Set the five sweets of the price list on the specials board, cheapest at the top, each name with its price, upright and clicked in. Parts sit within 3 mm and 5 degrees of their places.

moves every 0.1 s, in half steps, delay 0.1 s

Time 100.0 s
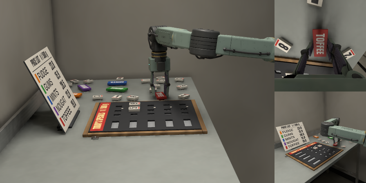C514 R524615720500600501599500514041e559553636

R497462489500490500500
R497466475498478499500
R494470452498460499500
R492474432500442500500
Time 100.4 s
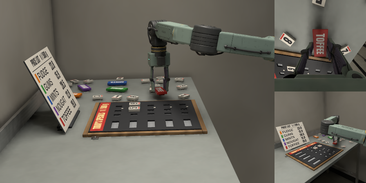C514 R523608717500600500598500521041e560550634

R490480419500430500500
R489486414500426500500
R489492414500424500500e533490438
R490498412500424500500
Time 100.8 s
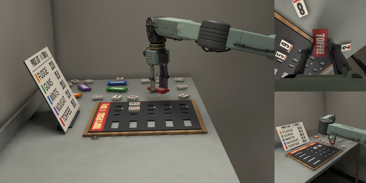C514 R521604701500600500576500565041e566545622

R488500411498424499500
R488500411498424499500
R488500411500422500500
R490500412500422500500
